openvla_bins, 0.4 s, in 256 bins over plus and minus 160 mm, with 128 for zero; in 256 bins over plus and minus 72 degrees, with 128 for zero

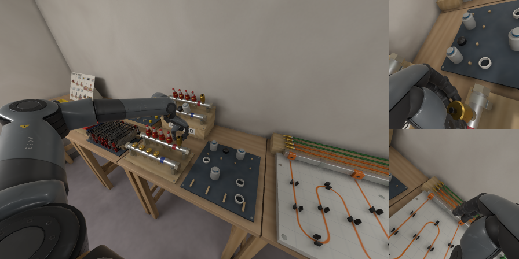R 470 82 183, 0 82 58, 38 -53 76, 96, tips 17 -13 122, 29 106 123, 6 107 125, -18 107 121. L -83 45 693, -18 85 49, -87 9 -48, 25, tips 16 -25 123, 25 -67 125, 6 -65 124, -13 -40 61. Base. Head 22 36. Camera 577, 0 -81 -58

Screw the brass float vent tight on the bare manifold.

128 128 128 128 128 128 255 128 128 128 128 128 128 128 128 128 128 128 128 128 129 127 128 196 175 27 128 128 128 128 128 128 128 128 128 128 127 126 128 128 128 128 128
